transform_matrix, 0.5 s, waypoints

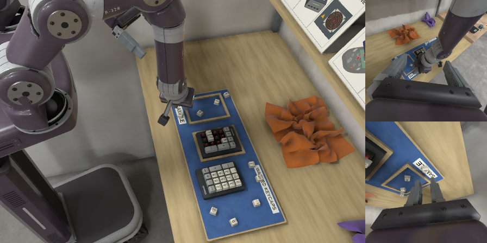R 432 -148 917, 30 32 -90, -74 67 0, 24. L 368 -109 1161, 41 -74 -53, -87 -49 1, 94. Base. Camera 126 -725 1678, 29 54 -79, 88 -47 0
right matrix: -0.606 -0.739 0.296 0.432 -0.665 0.674 0.322 -0.148 -0.438 -0.002 -0.899 0.917; gripper: 0.024
left matrix: 0.267 -0.872 0.410 0.368 -0.462 -0.490 -0.739 -0.109 0.846 0.008 -0.534 1.161; gripper: 0.094
base: 0.000 0.000 0.000

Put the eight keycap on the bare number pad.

right matrix: -0.665 -0.674 0.322 0.431 -0.606 0.739 0.294 -0.147 -0.436 0.000 -0.900 0.885
left matrix: 0.267 -0.872 0.411 0.369 -0.463 -0.490 -0.739 -0.110 0.845 0.007 -0.534 1.161
